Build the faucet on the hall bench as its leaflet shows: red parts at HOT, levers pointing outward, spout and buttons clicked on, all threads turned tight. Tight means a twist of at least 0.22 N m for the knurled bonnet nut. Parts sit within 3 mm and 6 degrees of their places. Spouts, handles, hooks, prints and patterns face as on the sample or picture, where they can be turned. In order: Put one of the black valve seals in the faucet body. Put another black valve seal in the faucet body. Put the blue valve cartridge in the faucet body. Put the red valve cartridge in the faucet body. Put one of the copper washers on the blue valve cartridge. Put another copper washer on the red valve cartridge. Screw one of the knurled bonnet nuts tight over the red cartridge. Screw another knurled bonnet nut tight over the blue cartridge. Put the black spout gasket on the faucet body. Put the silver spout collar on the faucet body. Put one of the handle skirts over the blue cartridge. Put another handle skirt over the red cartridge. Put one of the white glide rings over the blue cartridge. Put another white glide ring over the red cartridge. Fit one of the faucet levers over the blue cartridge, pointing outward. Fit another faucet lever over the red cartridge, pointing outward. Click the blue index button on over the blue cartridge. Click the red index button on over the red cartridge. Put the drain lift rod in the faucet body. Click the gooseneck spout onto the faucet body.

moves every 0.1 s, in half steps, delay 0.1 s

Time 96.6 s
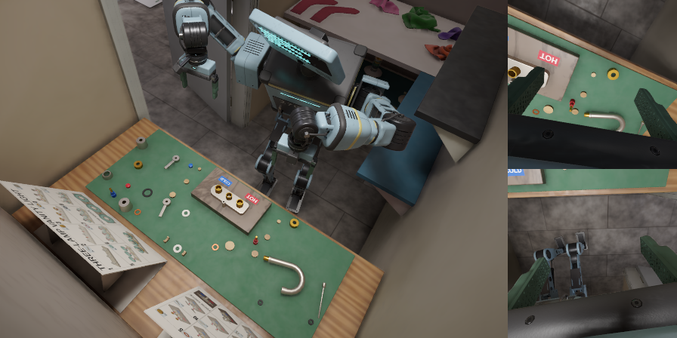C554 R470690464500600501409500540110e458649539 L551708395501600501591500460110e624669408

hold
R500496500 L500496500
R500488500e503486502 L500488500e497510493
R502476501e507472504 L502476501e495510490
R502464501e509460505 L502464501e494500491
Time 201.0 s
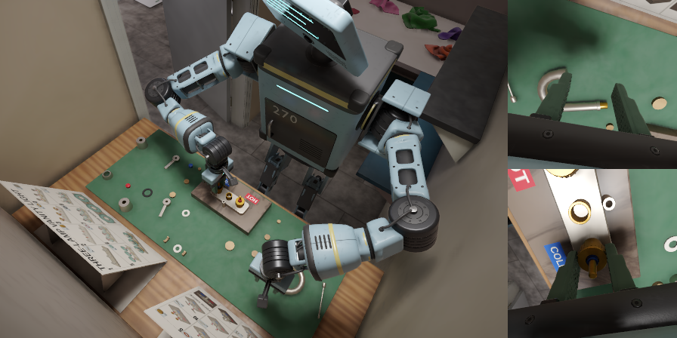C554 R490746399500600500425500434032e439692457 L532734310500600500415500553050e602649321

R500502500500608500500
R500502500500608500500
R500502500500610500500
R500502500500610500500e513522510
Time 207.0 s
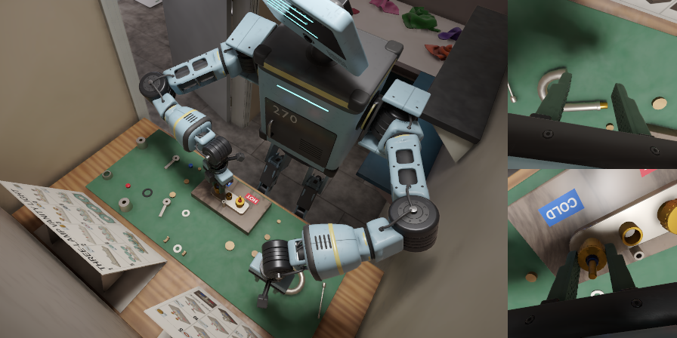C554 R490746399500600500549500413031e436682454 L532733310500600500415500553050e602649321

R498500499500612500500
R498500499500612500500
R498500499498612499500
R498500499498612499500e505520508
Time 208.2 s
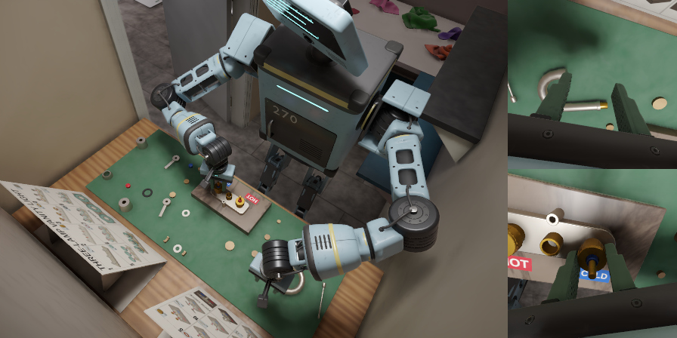C554 R490746399500600501408500539031e442698459 L532734310500600500415500553050e602649321

R498502499500610500500
R498502499500610500500
R498502499500612500500
R498502499500612500500e521528508
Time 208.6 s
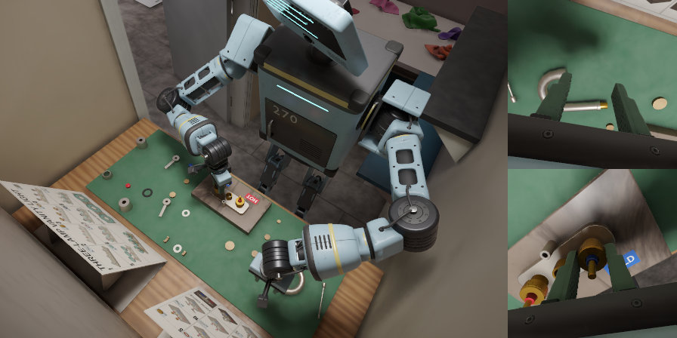C554 R490746399500600500465500594031e447705461 L532734310500600501415500553050e602649321

R498502499500612500500
R498502499500612500500
R498502499500592500500
R498502499500548500500
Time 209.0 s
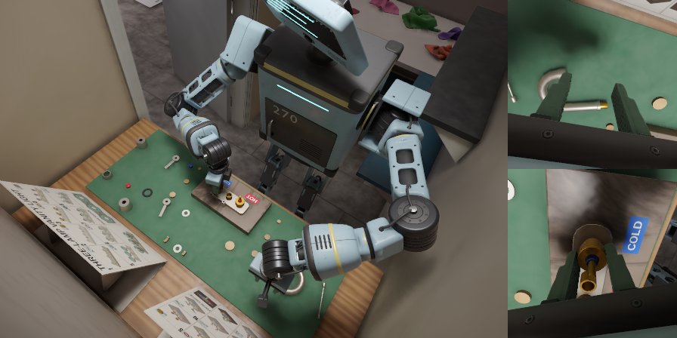C554 R490746399501600500535500594031e451710462 L532734310500600501415500553050e602649321

hold
hold
R498502499500500500510
R498502499500500500508
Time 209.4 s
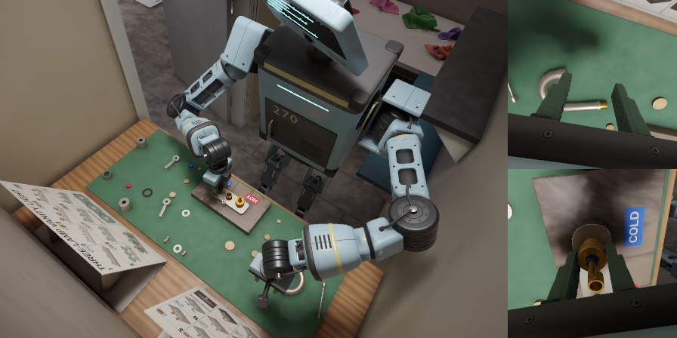C554 R490746399500600500547500588040e452712463 L532734310500600501415500553050e602649321

hold
R502500501
R502500501500494500500
R502500501500458500500e472466492
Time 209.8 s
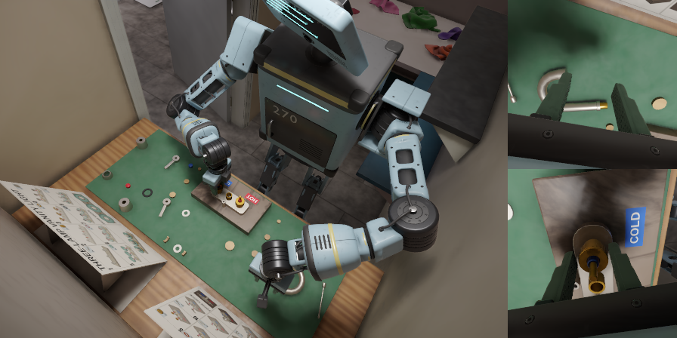C554 R490746399500600500545500589039e452712463 L532734310500600501415500553050e602649321

R500498500500416500500e459448487
R498498499500394500500
R500500500500390500500
R500500500500390500500
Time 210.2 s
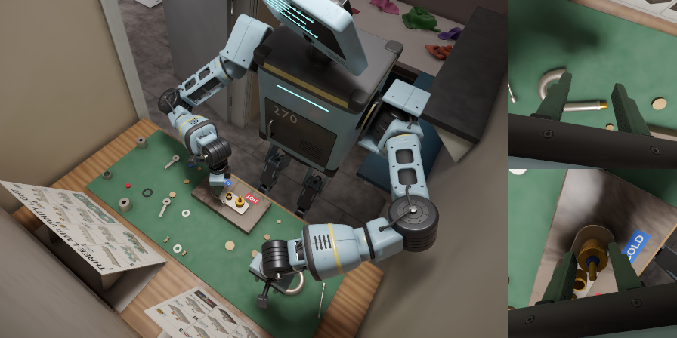C554 R490746399500600500477500597039e445703461 L532734310500600501415500553050e602649321

R500500500500388500500e480466490
R500500500500388500500
R500498500500390500500
R500500500500390500500
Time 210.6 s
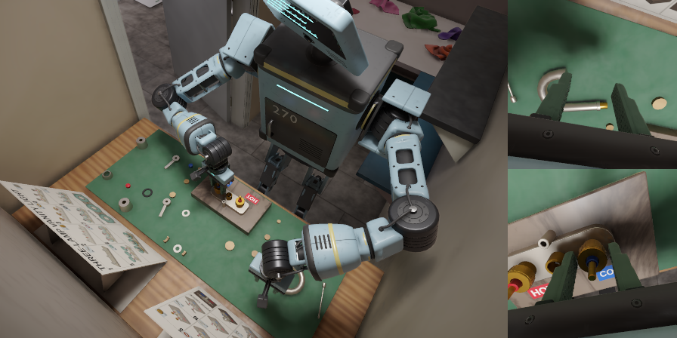C554 R490746399500600500413500550039e442697459 L532734310500600501415500553050e602649321

R500500500500390500500
R500500500502390501500
R500500500500390500500e487470487
R501500498500390500500
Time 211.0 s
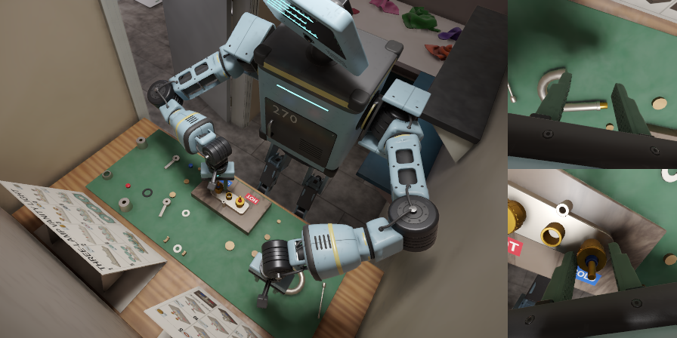C554 R490746399500600500404500471039e439691457 L532734310500600500415500553050e602649321

R500498500500388500500
R500498500500390500500
R500500500500394500500
R500500500500394500500
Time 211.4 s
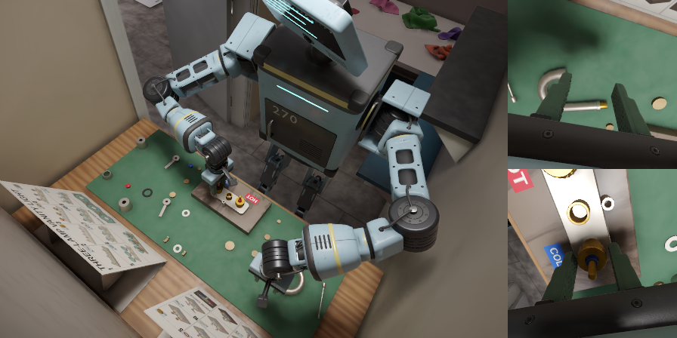C554 R490746399500600500447500415039e437688456 L532734310500600500415500553050e602649321

R498500499500390500500
R498500499500390500500
R500500500502390501500
R502500501500388500500
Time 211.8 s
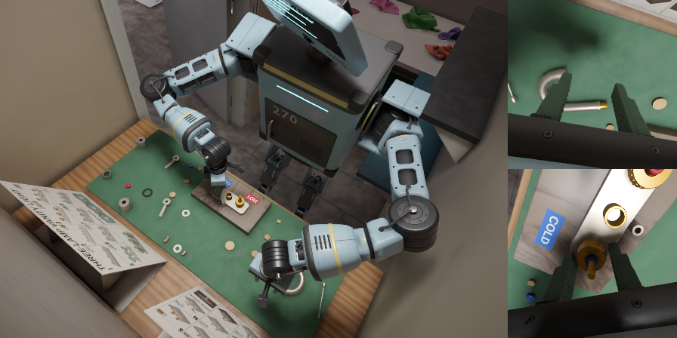C554 R490746399500600501534500406039e436682454 L532734310500600500415500553050e602649321

R500498500500388500500
R500500500500390500500
R500500500500390500500
R500500500500390500500
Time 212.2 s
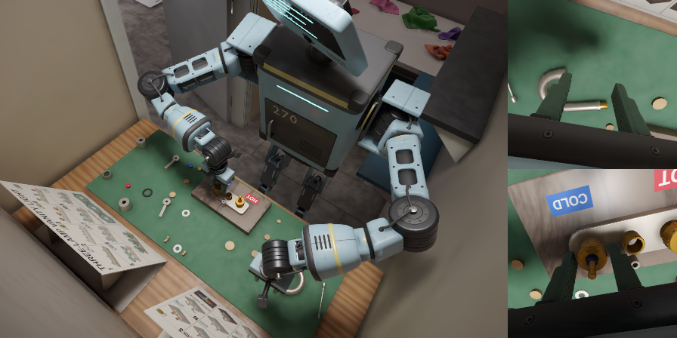C554 R490746399500600501592500461039e435678452 L532734310500600501415500553050e602649321

R500498500500392500500
R500500500500426500500
R500500500498468499500
R500500500
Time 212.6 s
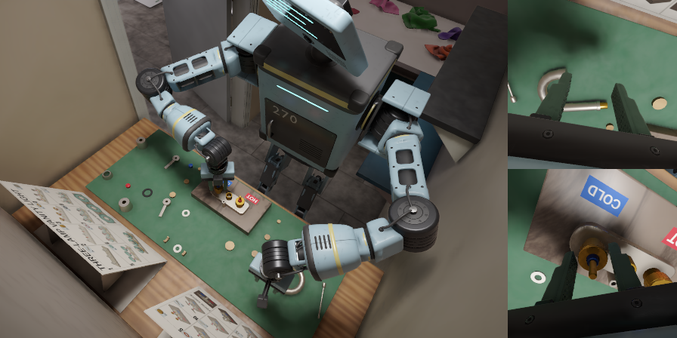C554 R490746399500600501599500513039e435676451 L532734310500600501415500553050e602649321

hold
R500500500500502500485
hold
hold
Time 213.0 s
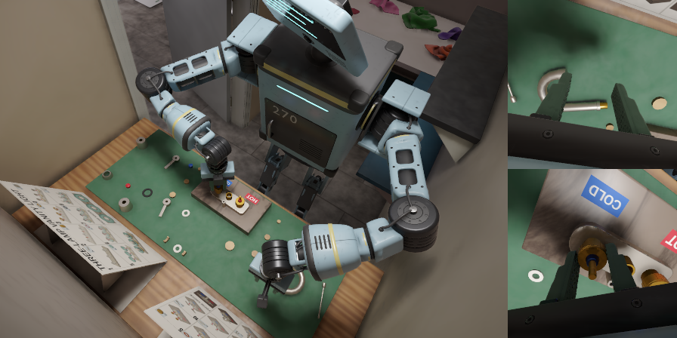C554 R490746399501600500599499513032e435676451 L532734310500600501415500553050e602649321

hold
R498500499502504501500
R498500499502538501492
R498500499500580500500
R498500499500604500500e502514508
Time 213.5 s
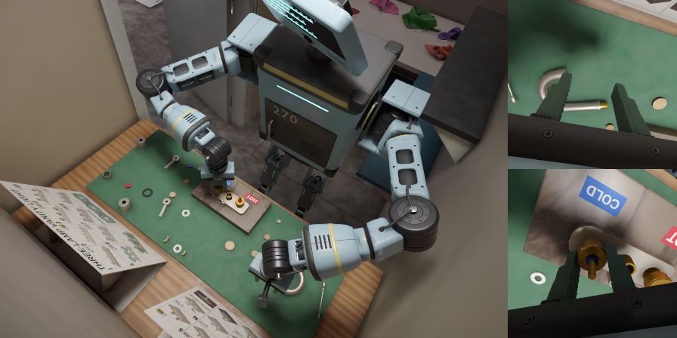C554 R490746399501600500600499494032e435677452 L532734310500600501415500553050e602649321

R500500500500610500500
R500500500500612500500
R500500500500612500500
R500500500500612500500
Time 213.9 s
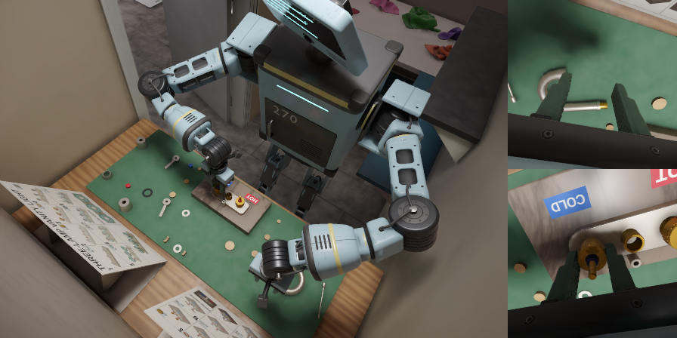C554 R490746399501600500565500424032e436682454 L532734310500600501415500553050e602649321

R500500500500612500500
R500502500500612500500
R500502500500612500500e506518506
R500502500500612500500
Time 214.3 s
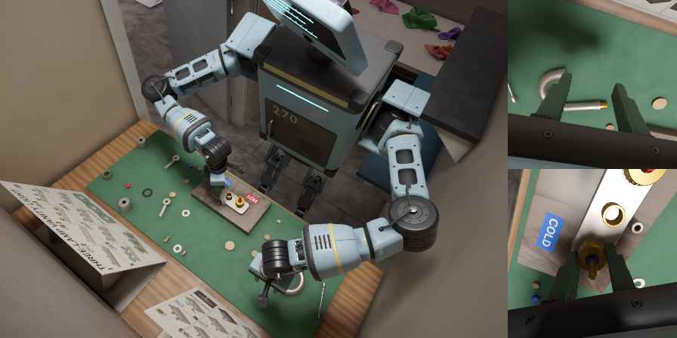C554 R490746399500600500498500400032e437686455 L532734310500600500415500553050e602649321

R500502500500612500500
R501502498500612500500
R499502497500612500500
R499502497500612500500
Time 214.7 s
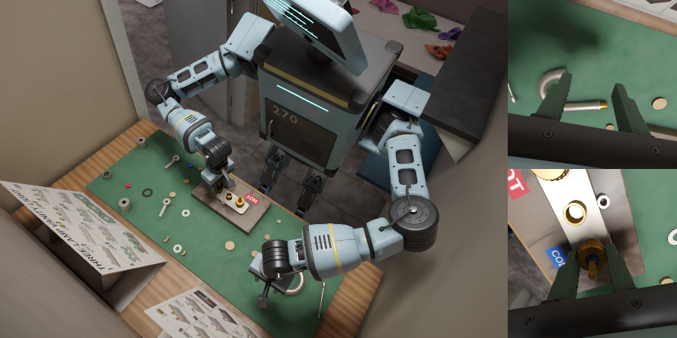C554 R490746399500600500425500434032e439690457 L532734310500600501415500553050e602649321

R499502497500612500500e509522508
R499502497500612500500
R499502497500612500500
R498502499500612500500
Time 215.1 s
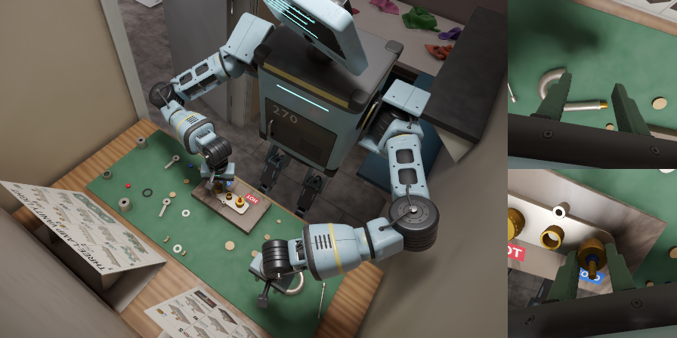C554 R490746399500600500402500521032e442697459 L532734310500600500415500553050e602649321

R498502499500610500500
R498502499500612500500e514526508
R498502499500612500500
R498502499500612500500
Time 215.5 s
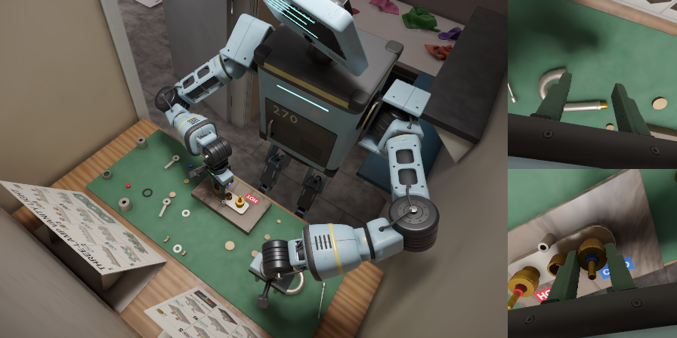C554 R490746399500600501449500586032e445703461 L532734310500600501415500553050e602649321

R498502499500612500500
R498502499500612500500
R498502499500608500500e524528507
R498502499500574500500
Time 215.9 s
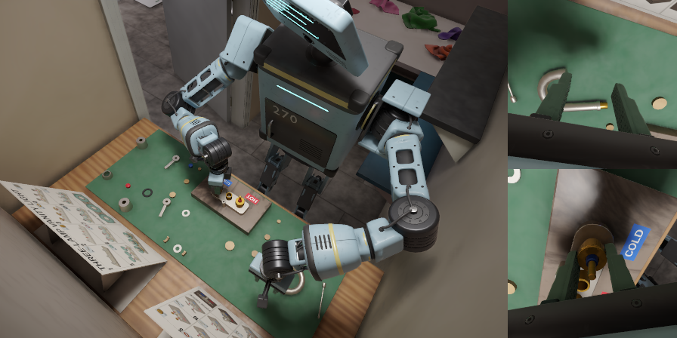C554 R490746399500600501528499596032e451710462 L532734310500600500415500553050e602649321

R498502499500532500500
hold
hold
R497502501500498500510
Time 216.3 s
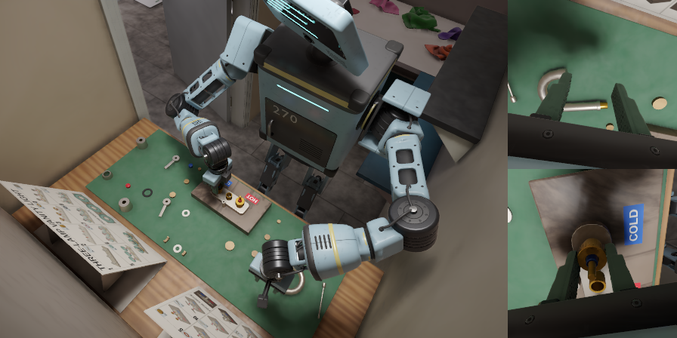C554 R490746399501600500550499586032e452711463 L532734310500600501415500553050e602649321

R497502501500498500508
hold
hold
R503500499500496500500
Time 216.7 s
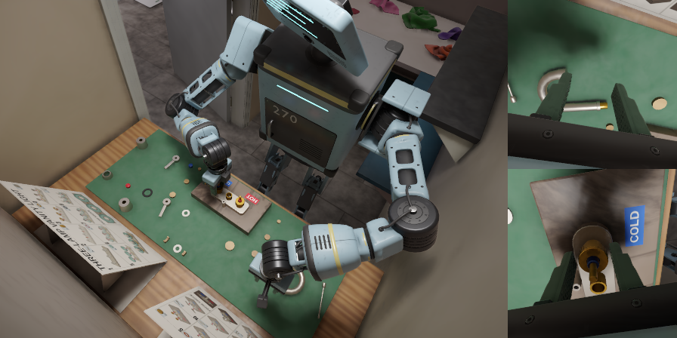C554 R489747399500600501550499587042e451711463 L532734310500600501415500553050e602649321

R503500499500464500500
R501500498500422500500e467458489
R498498499500398500500
R497498501500392500500e469456490
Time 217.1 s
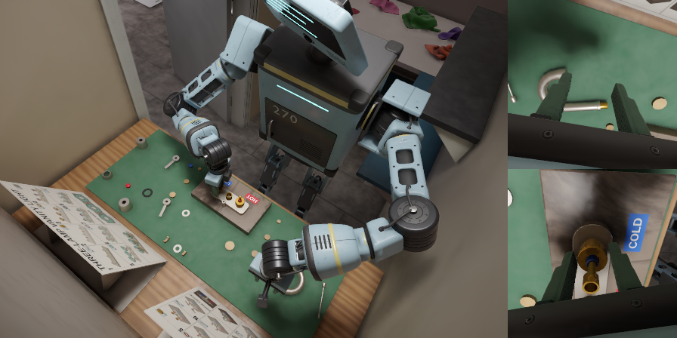C554 R490746399500600500515500599040e447705461 L532734310500600500415500553050e602649321

R502500501500392500500
R500500500500392500500
R500500500501392498500
R500500500501392498500
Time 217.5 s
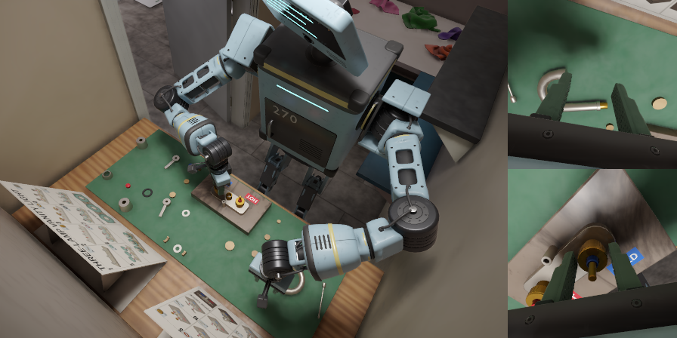C554 R490746399500600500447500585040e443700460 L532734310500600500415500553050e602649321

R500500500500392500500e485470491
R500500500500392500500
R500498500500392500500
R500500500500392500500
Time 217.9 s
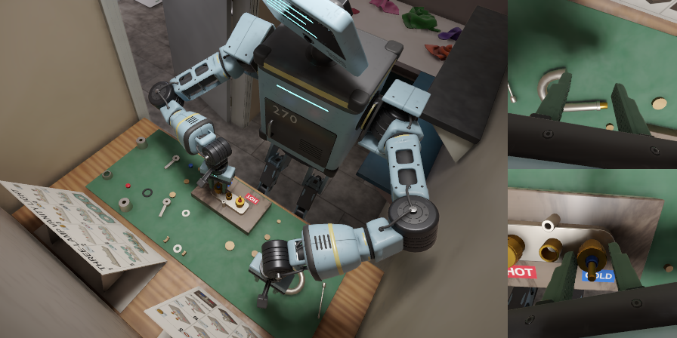C554 R490746399500600500402500522040e440694458 L532734310500600500415500553050e602649321

R500500500500392500500
R500500500500392500500
R500500500500392500500
R500500500500392500500
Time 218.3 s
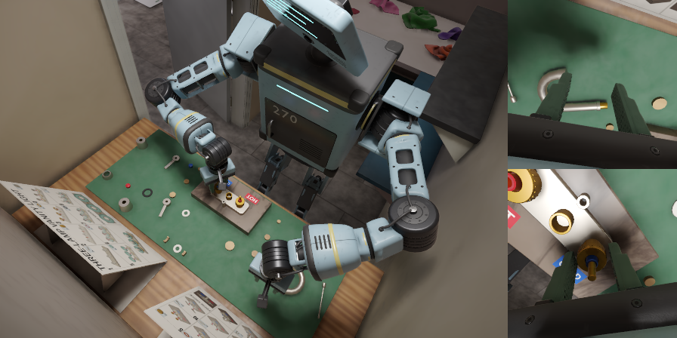C554 R490746399500600500423500437040e438688456 L532734310500600500415500553050e602649321

R500498500500392500500
R500498500500392500500
R500500500500392500500
R498500499500392500500
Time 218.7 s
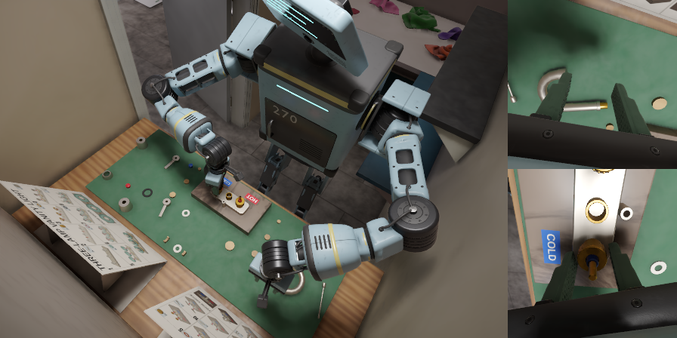C554 R490746399500600500491500400040e437684455 L532734310500600501415500553050e602649321

R500500500500392500500
R500500500500392500500
R500500500500392500500
R500500500500392500500
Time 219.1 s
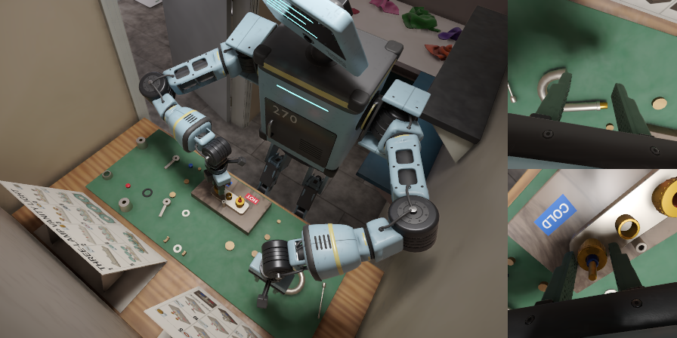C554 R490746399501600500565500424040e436680453 L532734310500600500415500553050e602649321

R500500500500392500500e496474488
R501500498500396500500
R500500500500428500500
R500500500500470500500
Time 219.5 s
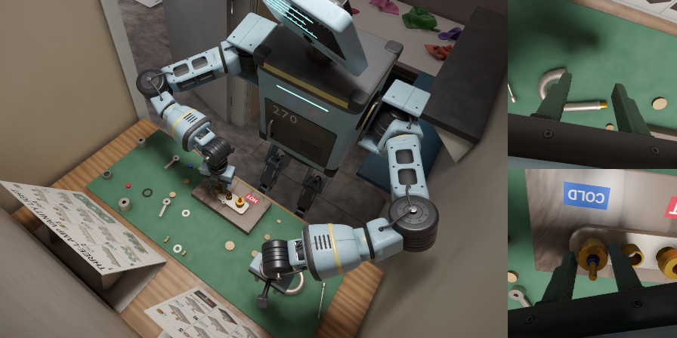C554 R490746399500600500599500490040e435676451 L532734310500600501415500553050e602649321

hold
hold
R500500500500500500485
hold
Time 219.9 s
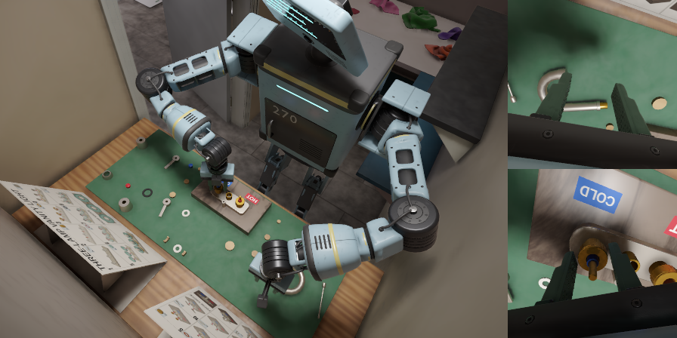C554 R490746399500600500600500496039e435676451 L532734310500600500415500553050e602649321

hold
hold
R500500500500504500500
R500500500500536500493
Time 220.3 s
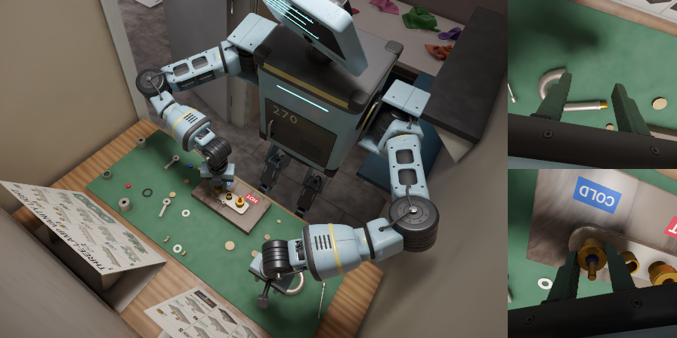C554 R490746399500600500600500496032e435676451 L532734310500600501415500553050e602649321

R500500500500576500500
R500500500500600500500
R500500500500606500500
R500500500500606500500
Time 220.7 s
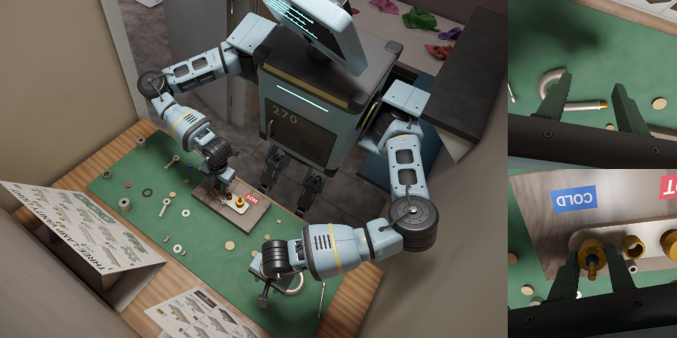C554 R490746399500600500582500443032e435679452 L532734310500600501415500553050e602649321

R500500500500606500500e505516508
R500500500500606500500
R500500500500606500500
R500500500500606500500
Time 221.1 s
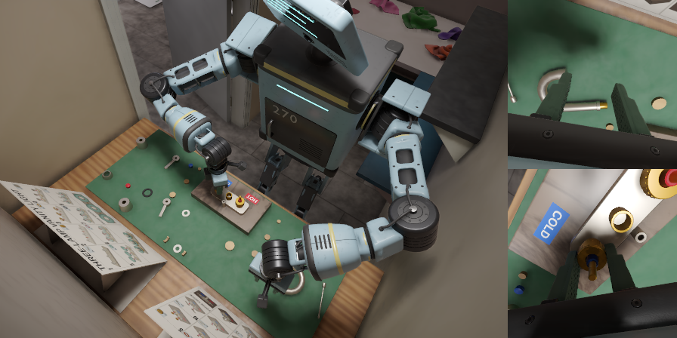C554 R490746399500600500509500400032e437684455 L532734310500600501415500553050e602649321

R501500498500606500500
R501500498500606500500
R501500498500606500500e506518506
R501500498500606500500
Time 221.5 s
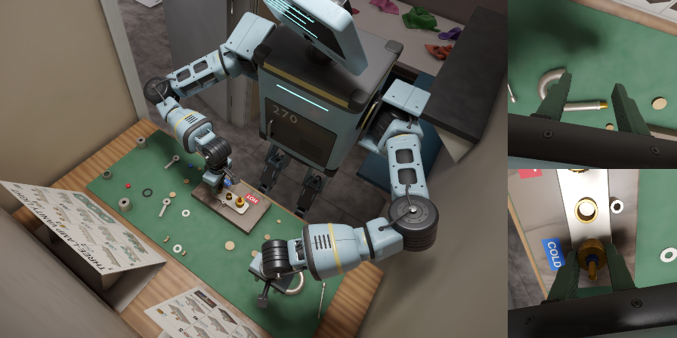C554 R490747399500600500444500417032e438688456 L532734310500600500415500553050e602649321

R501500498500606500500
R499500497500606500500
R499500497500608500500
R499500497500608500500e509520505
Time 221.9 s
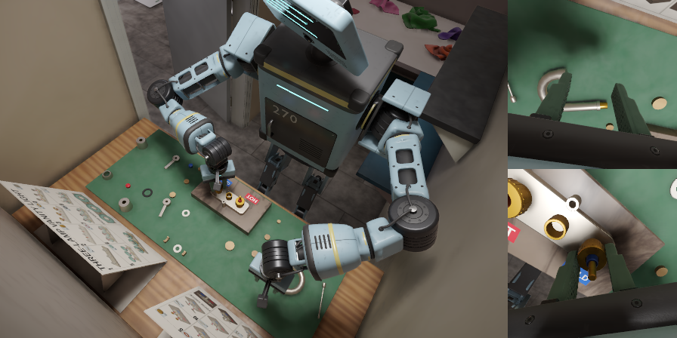C554 R490747399500600500402500481032e440693458 L532734310500600500415500553050e602649321

R499500497500606500500
R499500497500606500500
R499500497500608500500
R498500499500610500500
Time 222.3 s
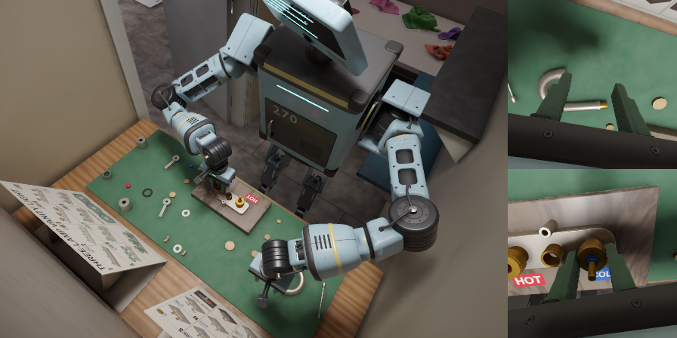C554 R490747399500600500422500563033e443699460 L532734310500600500415500553050e602649321

R500502500500606500500
R502502501500574500500
R502502501500534500500
hold
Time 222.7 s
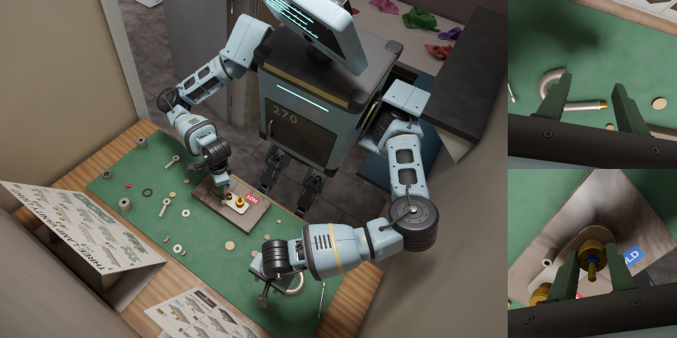C554 R490747399500600500463500593032e445703461 L532734310500600500415500553050e602649321

hold
R500502500500502500510
R500502500500502500508
R500500500500500500500
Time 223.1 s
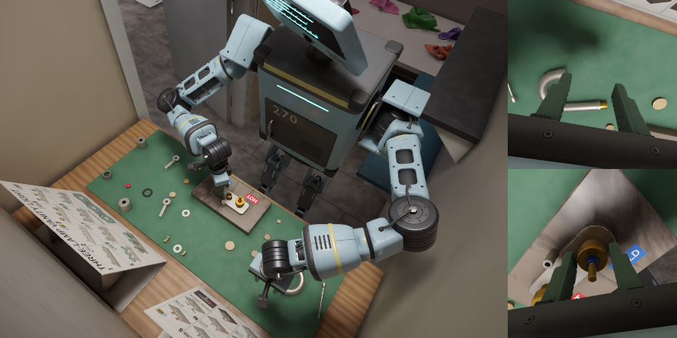C554 R490747399500600500465500593040e446704461 L532734310500600501415500553050e602649321

R500498500500468500500e490484494
R500498500500428500500
R498500499500404500500
R500500500500398500500
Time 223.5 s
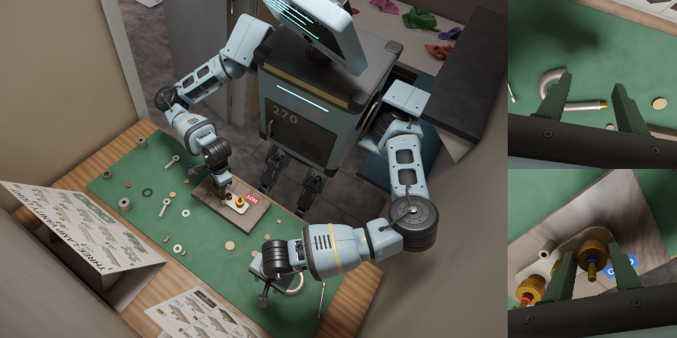C554 R490747399500600500428500570040e443700460 L532734310500600501415500553050e602649321

R500500500500398500500
R500498500500402500500
R500498500500434500500
R500500500500472500500
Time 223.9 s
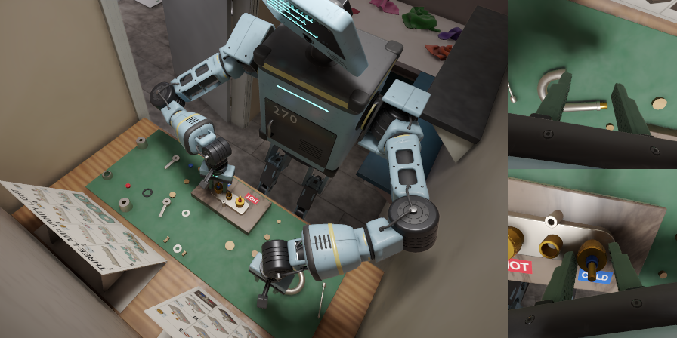C554 R490746399500600500401500511040e441695459 L532734310500600500415500553050e602649321

hold
hold
R500500500500502500485
hold
R500500500500500500500
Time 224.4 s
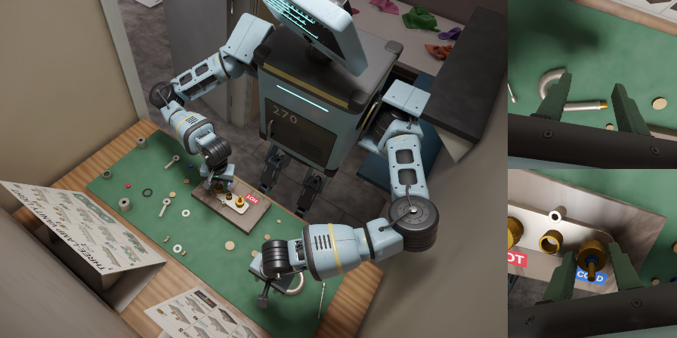C554 R490747399500600500400500509039e441695459 L532734310500600501415500553050e602649321

hold
R500500500500502500500
R500500500500534500492e502502501
R500500500500578500500
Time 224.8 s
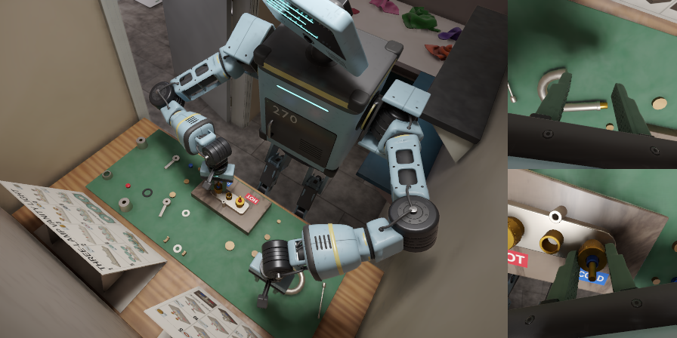C554 R490747399500600500401500517032e441696459 L532734310500600500415500553050e602649321

R500500500500604500500
R500500500500608500500
R500500500500610500500
R500500500500608500500e515524507
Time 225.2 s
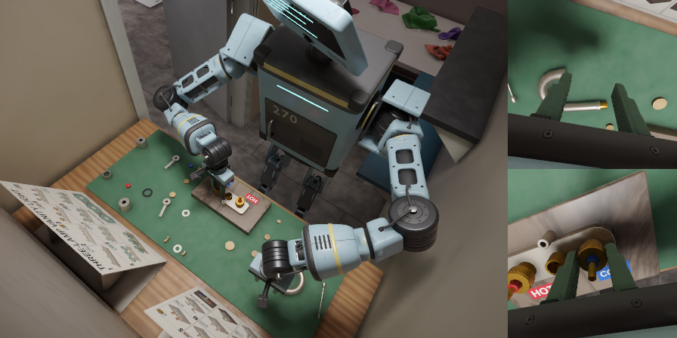C554 R490746399500600500440500580033e444701460 L532734310500600501415500553050e602649321

R500500500500576500500
R498500499500534500500
hold
hold
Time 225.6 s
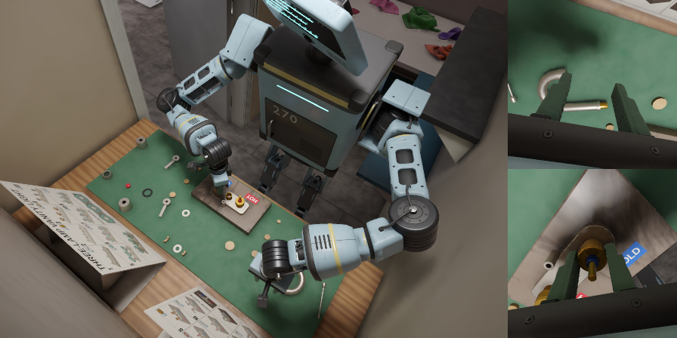C554 R490746399500600501469500595032e445703461 L532734310500600500415500553050e602649321

R500500500500502500500
R498500499500500500510
R498500499500500500509
hold
hold
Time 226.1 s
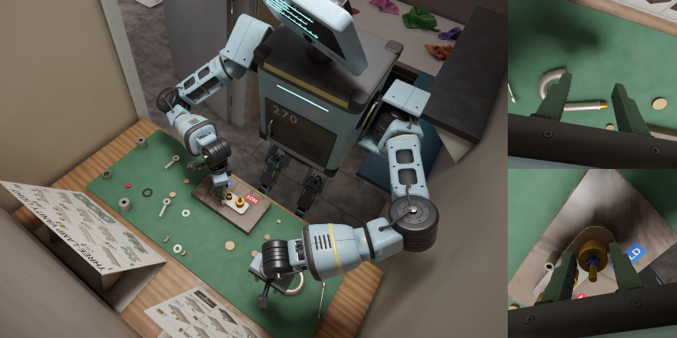C554 R490746399500600501469500595041e445703461 L532734310500600501415500553050e602649321

R500498500
R500486500
R493474500500500500510e487480494
R469466500e475466506
R442466502
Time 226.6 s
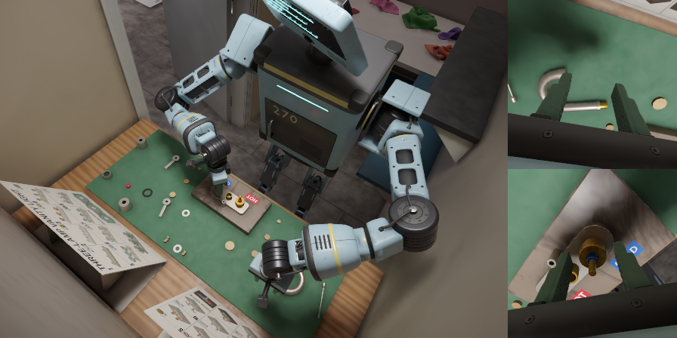C554 R487742399500600500469500595051e443699461 L532734310500600501415500553050e602649321

R418488504
R406514504
R402528503500498500500
R400528502
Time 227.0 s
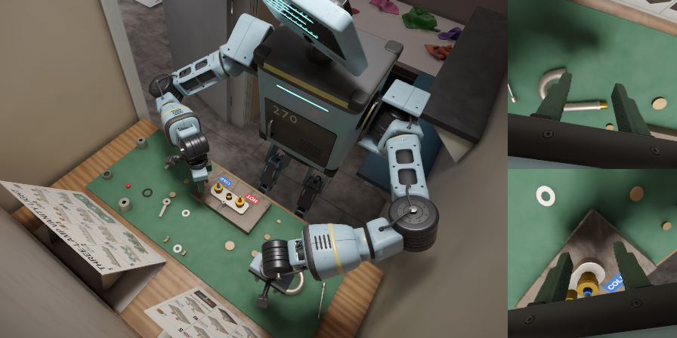C554 R471742399500600501469500595051e439695468 L532734310500600501415500553050e602649321

R399528504
R399528504
R399528504
R402528503
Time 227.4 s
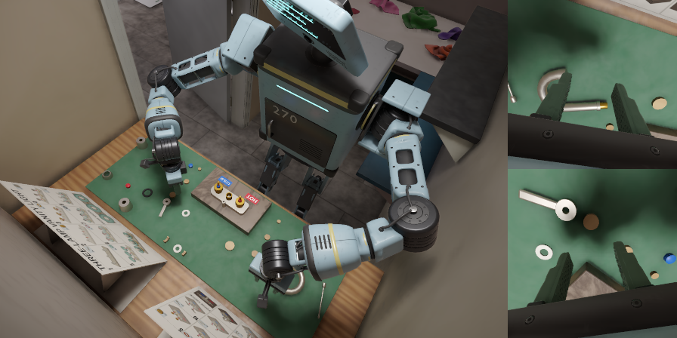C554 R449748400501600501468500595051e437691475 L532734310500600500415500553050e602649321

R402528503
R406526504499498502500e496490500
R419526502e497492493
R438526502
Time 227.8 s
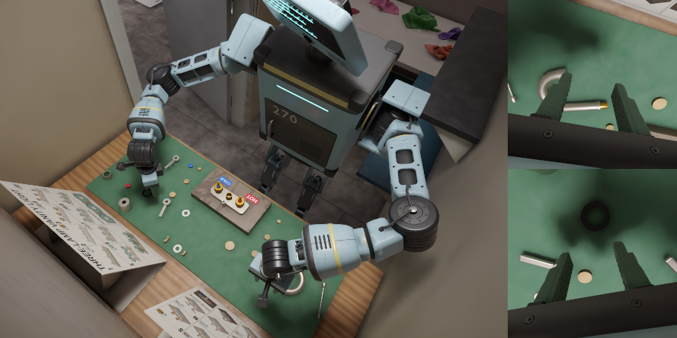C554 R427755401500600500467500595051e436689476 L532734310500600500415500553050e602649321

R465526500
R487522499
R497514501
R500504500
